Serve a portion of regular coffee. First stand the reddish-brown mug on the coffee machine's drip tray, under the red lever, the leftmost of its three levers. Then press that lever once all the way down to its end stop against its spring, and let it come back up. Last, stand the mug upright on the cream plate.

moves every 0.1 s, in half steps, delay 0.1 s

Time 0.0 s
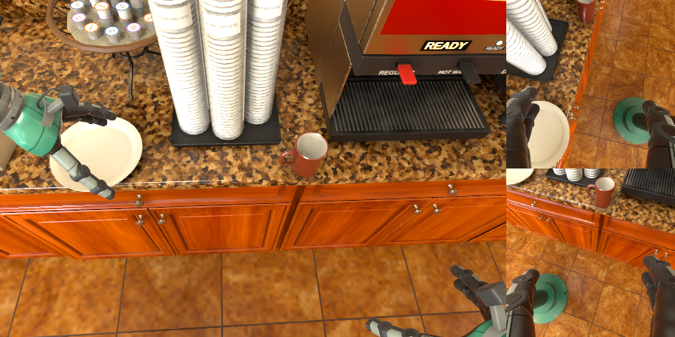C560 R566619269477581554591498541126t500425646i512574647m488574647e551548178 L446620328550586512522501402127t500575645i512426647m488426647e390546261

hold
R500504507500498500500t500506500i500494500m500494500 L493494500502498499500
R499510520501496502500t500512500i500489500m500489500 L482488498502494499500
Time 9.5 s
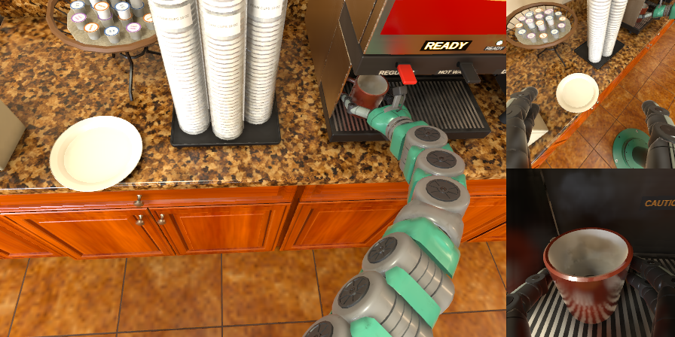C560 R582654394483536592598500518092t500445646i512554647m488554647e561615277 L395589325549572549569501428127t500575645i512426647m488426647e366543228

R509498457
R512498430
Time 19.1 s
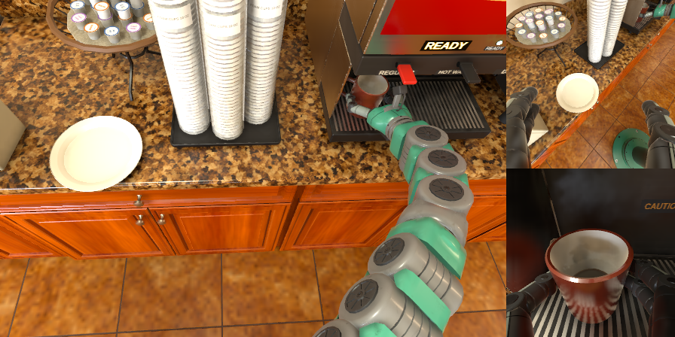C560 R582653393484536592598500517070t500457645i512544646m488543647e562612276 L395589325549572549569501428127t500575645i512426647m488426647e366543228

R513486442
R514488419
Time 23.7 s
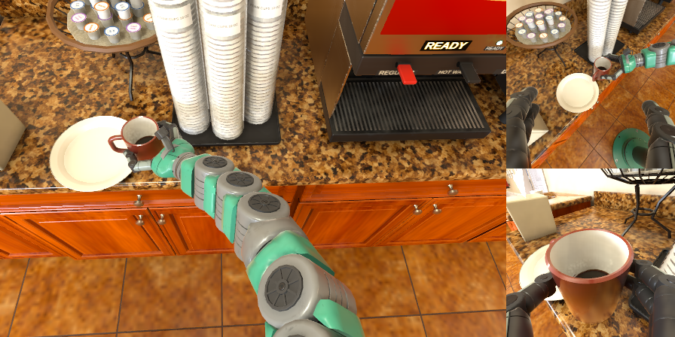C560 R446658359430536561566500575070t500457645i512544646m488543647e523601267 L395589325549572549569501428127t500575645i512426647m488426647e366543228

R398506518502498499500
R402508520502496499500
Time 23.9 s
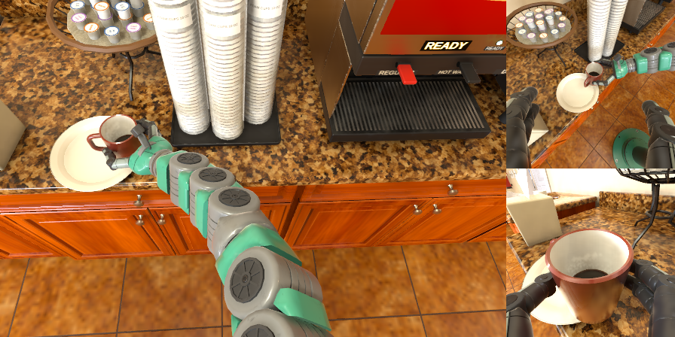C560 R435658361429536560565500576070t500457645i512544646m488543647e514602270 L395589325549572549569501428127t500575645i512426647m488426647e366543228

R412508518501494502500
R430504515501496502500
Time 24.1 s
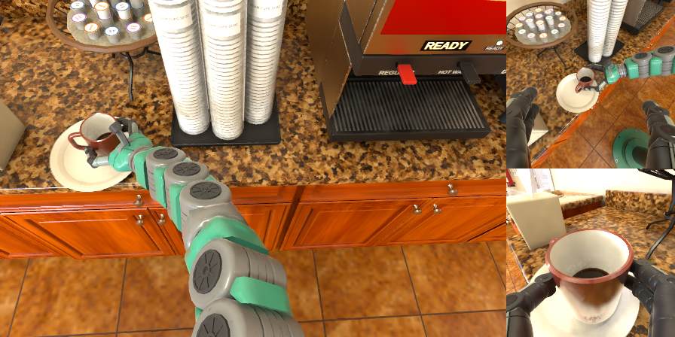C560 R424660363427537558563500578070t500456645i512544646m488543647e503603273 L395589325549572549569501428127t500575645i512426647m488426647e366543228

R451502510501498502500
R470500506501498502500
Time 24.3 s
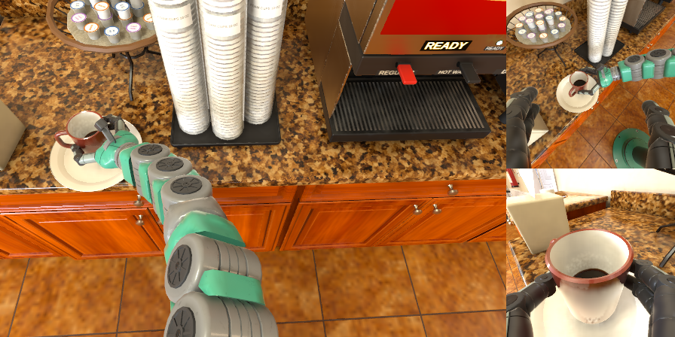C560 R416660364426536557561500579070t500456645i512544646m488543647e496604275 L395589325549572549569501428127t500575645i512426647m488426647e366543228

R492496506
hold
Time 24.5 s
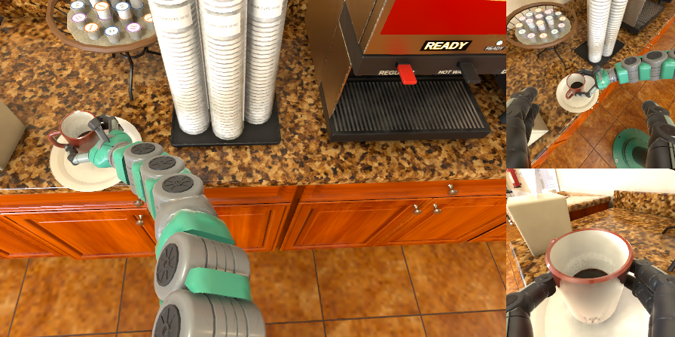C560 R414661365425536556560501580070t500457645i512544646m488543647e492605276 L395589325549572549569501428127t500575645i512426647m488426647e366543228

hold
R500498500
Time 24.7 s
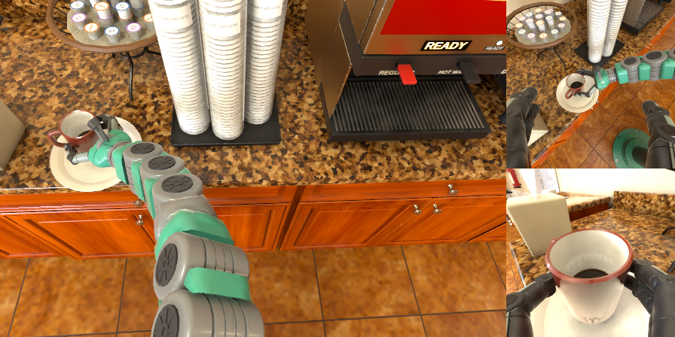C560 R414660365425536556561501580070t500457645i512544646m488543647e492605276 L395589325549572549569501428127t500575645i512426647m488426647e366543228

R500500500
R501506502
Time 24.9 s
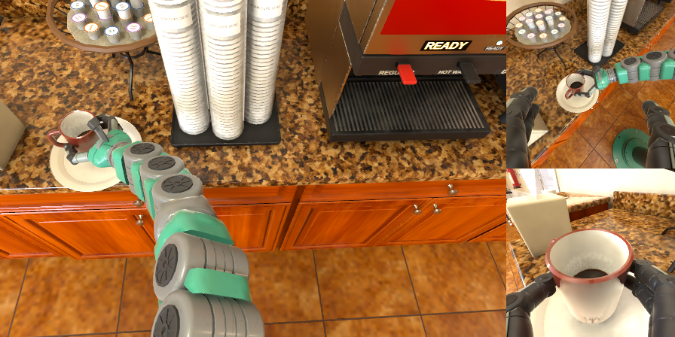C560 R414661365426535557561500580070t500457645i512544646m488543647e492605276 L395589325549572549569501428127t500575645i512426647m488426647e366543228

R501516502
R500528500
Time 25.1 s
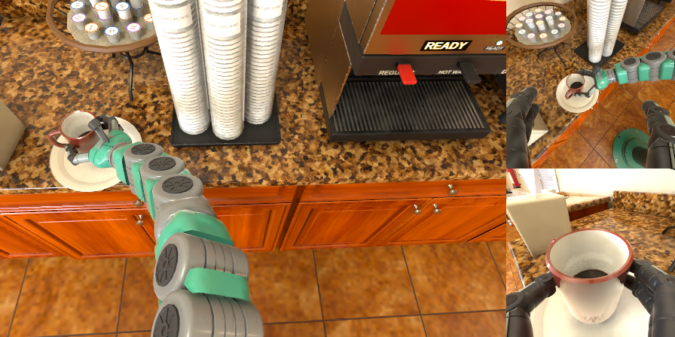C560 R414662365426535557561500580070t500457645i512544646m488543647e492606276 L395589325549572549569501428127t500575645i512426647m488426647e366543228

R500534500
R500530500
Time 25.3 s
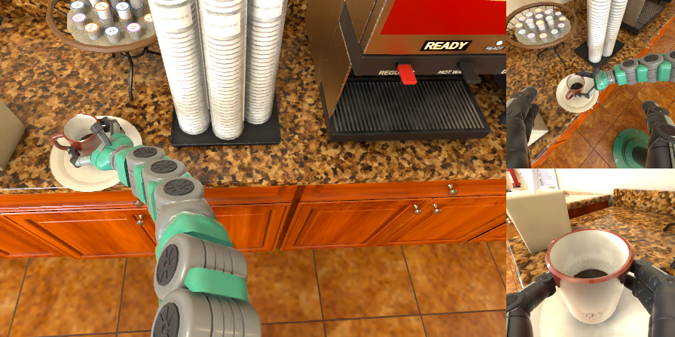C560 R414665365426535557561500580070t500457645i512544646m488543647e491608277 L395589325549572549569501428127t500575645i512426647m488426647e366543228

R499522498
hold
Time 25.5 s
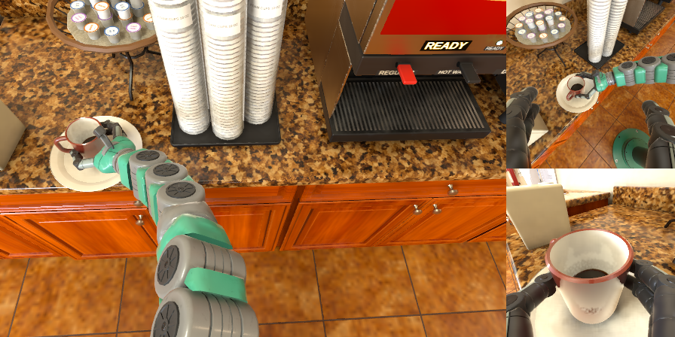C560 R414668365426535557561500579070t500457645i512544646m488543647e491611277 L395589325549572549569501428127t500575645i512426647m488426647e366543228

hold
hold
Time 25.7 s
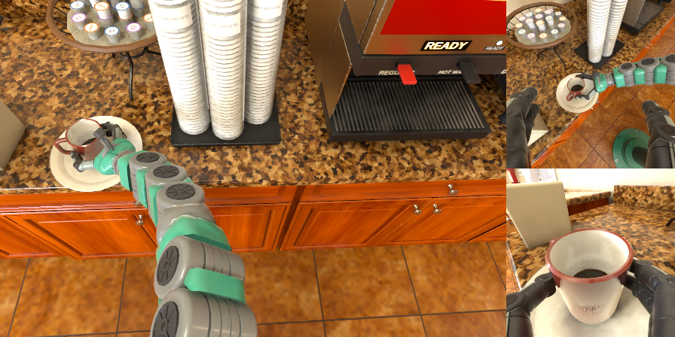C560 R414669365426535557561500580070t500457645i512544646m488543647e490612277 L395589325549572549569501428127t500575645i512426647m488426647e366543228

R501502502t500515499i500488499m500488499
Rt500499500i500500501m500499500
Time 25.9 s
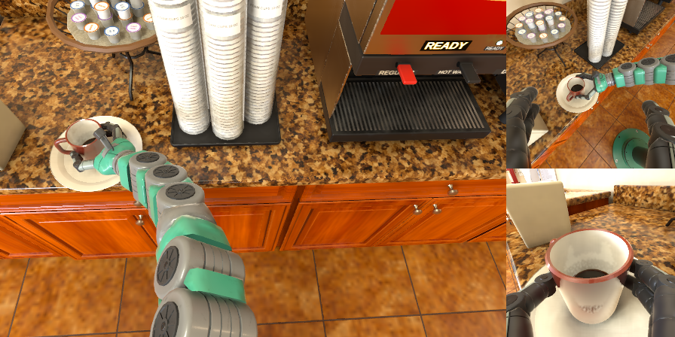C560 R414669365426535557561500580070t500456645i512544646m488543647e490612277 L395589325549572549569501428127t500575645i512426647m488426647e366543228

Ri500501500m500501500
Rt500499500i500502500m500502500
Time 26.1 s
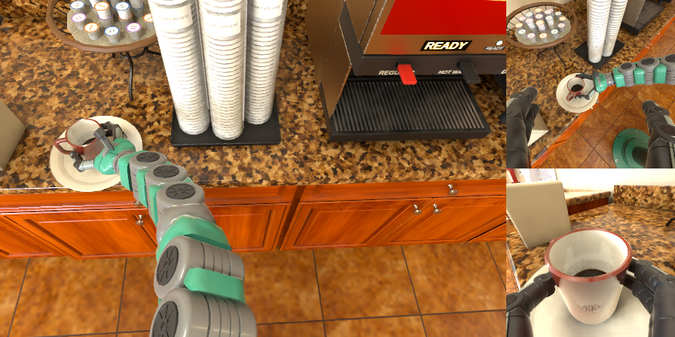C560 R414669365426535557561500579073t500454645i512545647m488544647e490612277 L395589325549572549569501428127t500575645i512426647m488426647e366543228

Rt500499500i500502500m500502500
Rt500498500i500503500m500503500
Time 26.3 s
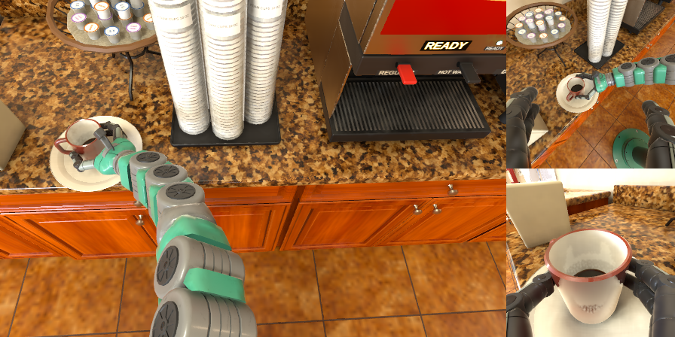C560 R414669365426535557561500579075t500453645i512546647m488545647e490612277 L395589325549572549569501428127t500575645i512426647m488426647e366543228

Rt500492500i500508500m500508500
Rt500488500i500511500m500511500
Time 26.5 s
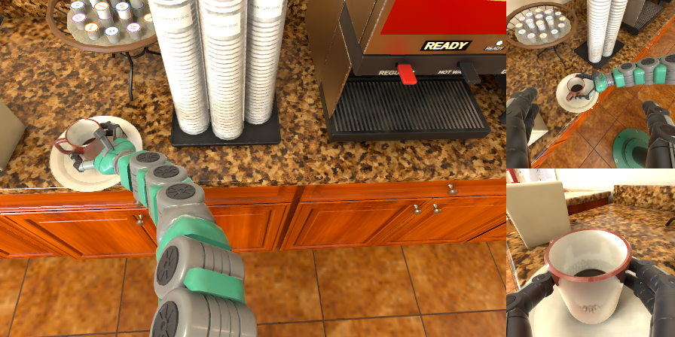C560 R414669365426535557561500579078t500452645i512547647m488547647e490612277 L395589325549572549569501428127t500575645i512426647m488426647e366543228

Rt500491500i500508500
hold
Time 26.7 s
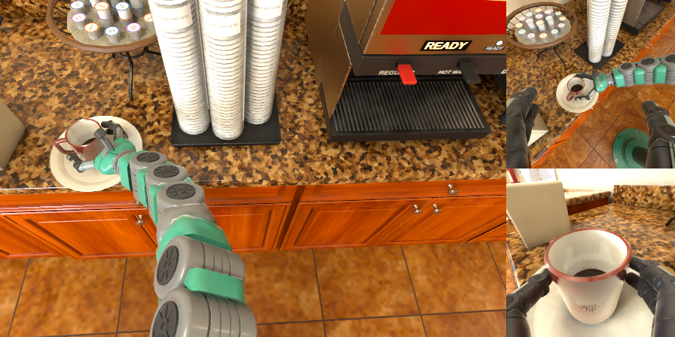C560 R414669365426535557561500579093t500444645i512555647m488554647e490612277 L395589325549572549569501428127t500575645i512426647m488426647e366543228

Rt500499500
hold
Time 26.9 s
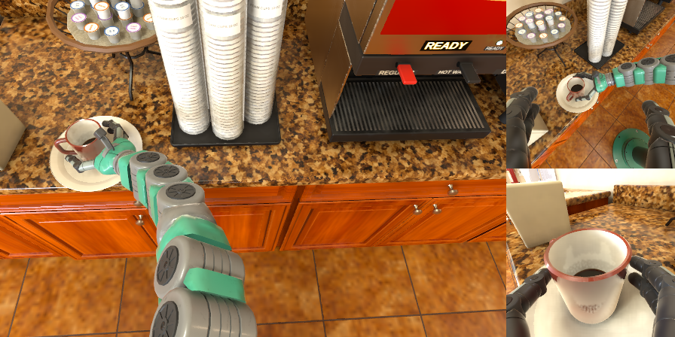C560 R414669365426535557561500579097t500442645i512556647m488556647e490612277 L395589325549572549569501428127t500575645i512426647m488426647e366543228

hold
hold
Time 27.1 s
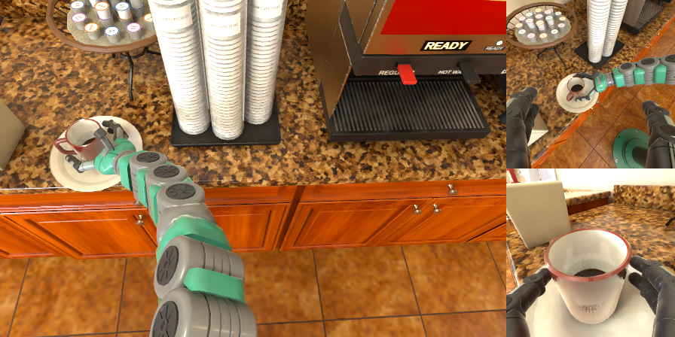C560 R414669365426535557561500579097t500442645i512556647m488557647e490612277 L395589325549572549569501428127t500575645i512426647m488426647e366543228

R504500495
R514498488
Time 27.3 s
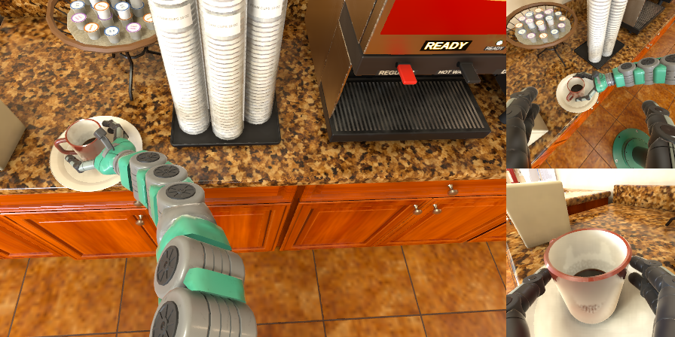C560 R414669365426535557561500579097t500442645i512556647m488557647e490612277 L395589325549572549569501428127t500575645i512426647m488426647e366543228

R531496478e543482492
R551490464499500498500e567474484
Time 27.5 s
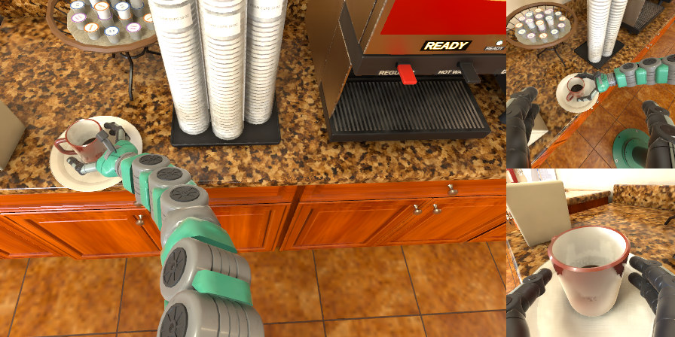C560 R416669363426535557561500579097t500442645i512556647m488557647e492612276 L395589325549572549569501428127t500575645i512426647m488426647e366543228

R563480453497498495500e579460476
R566468448494498492500e574436472
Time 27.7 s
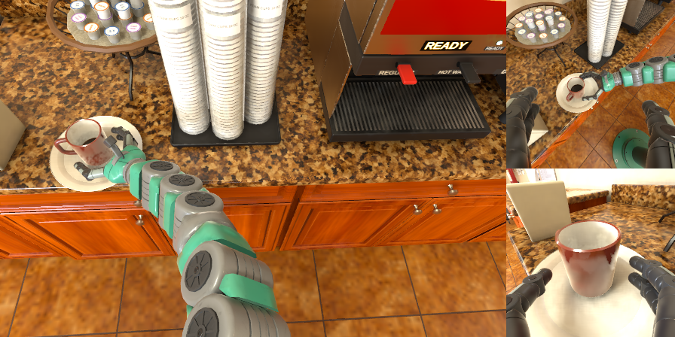C560 R422668359426536557561500579097t500442645i512556647m488557647e500610274 L395589325549572549569501428127t500575645i512426647m488426647e366543228

R566456451488498486500e551406471
R559444458485496482500e515382470
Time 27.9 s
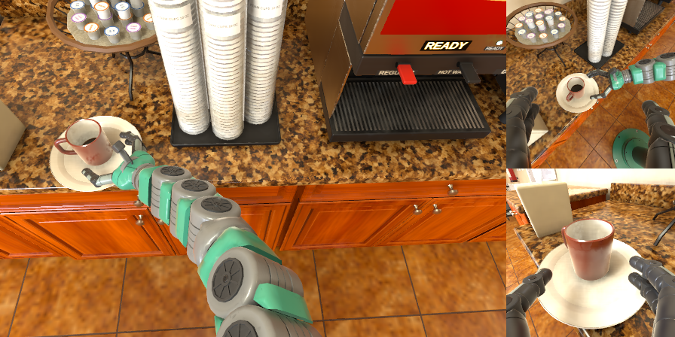C560 R429664353428540557562500579097t500442645i512557647m488557647e508605271 L395589325549572549569501428127t500575645i512426647m488426647e366543228

R552440463481496477500e484374467
R546440465480498475500e463380462
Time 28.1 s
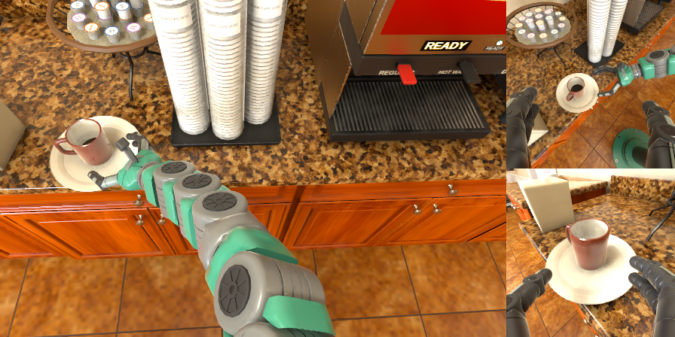C560 R435658349431548554561500579097t500442645i512557647m488557647e511593267 L395589325549572549569501428127t500575645i512426647m488426647e366543228

R539450472482500478500e457402464
R528464480486498483500e463436475
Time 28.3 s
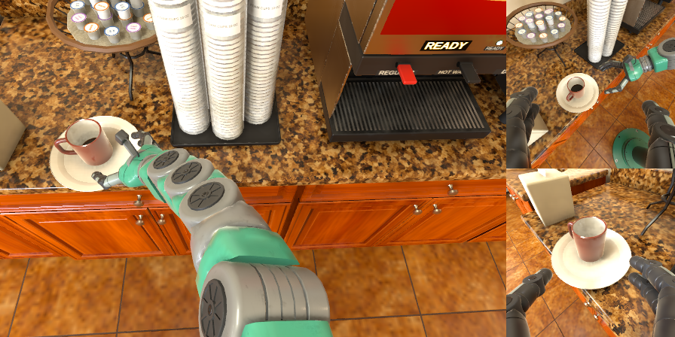C560 R440652345435557551561499579097t500442645i512557647m488557647e509580262 L395589325549572549569501428127t500575645i512426647m488426647e366543228

R518478487490498490500e474462484
R507488493e485482493
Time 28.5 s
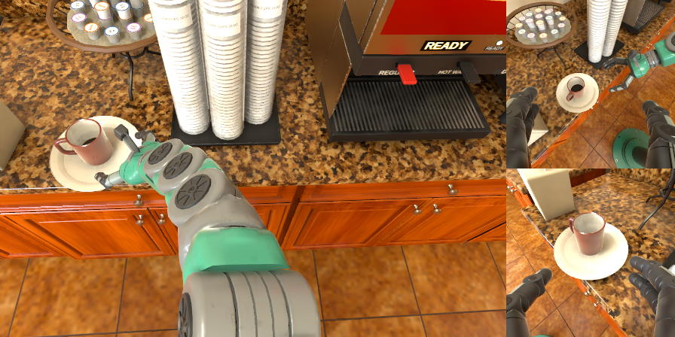C560 R443648343438563547561500579097t500442645i512557647m488557647e505573259 L395589325549572549569501428127t500575645i512426647m488426647e366543228

R502496499499500498500e494494499
Re498498501
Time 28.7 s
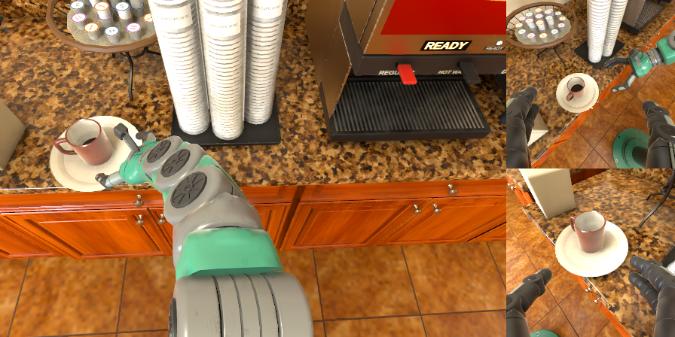C560 R443648342439564547561500579097t500442645i512557647m488557647e503570258 L395589325549572549569501428127t500575645i512426647m488426647e366543228

hold
hold
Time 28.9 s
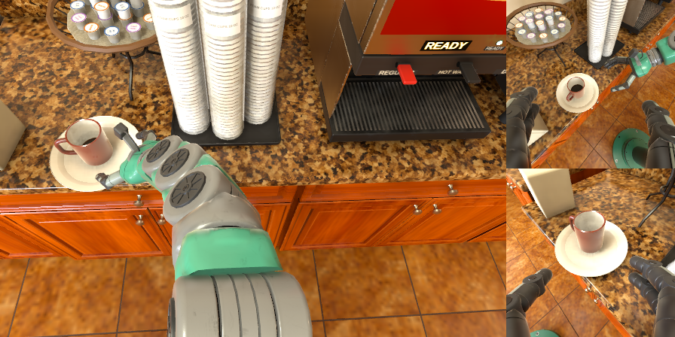C560 R444648342439564547561500579097t500442645i512557647m488557647e503570258 L395589325549572549569501428127t500575645i512426647m488426647e366543228

hold
hold
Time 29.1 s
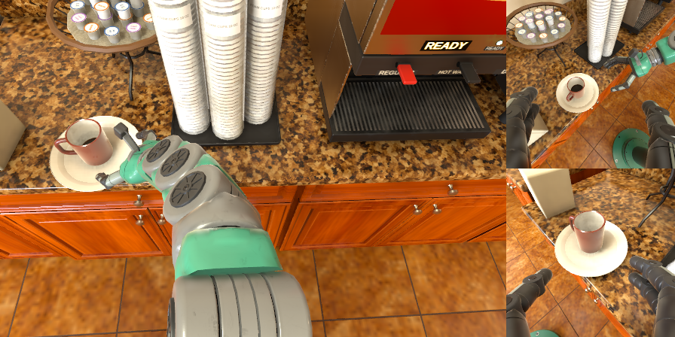C560 R444648342439564547561500579097t500442645i512557647m488557647e503570258 L395589325549572549569501428127t500575645i512426647m488426647e366543228

hold
hold
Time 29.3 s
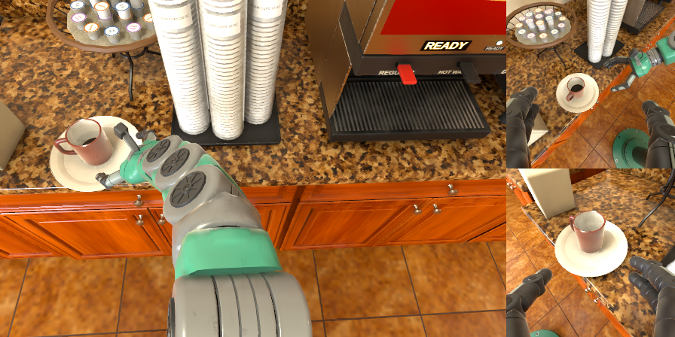C560 R444648343439564547561500579097t500442645i512557647m488557647e503570258 L395589325549572549569501428127t500575645i512426647m488426647e366543228

hold
hold
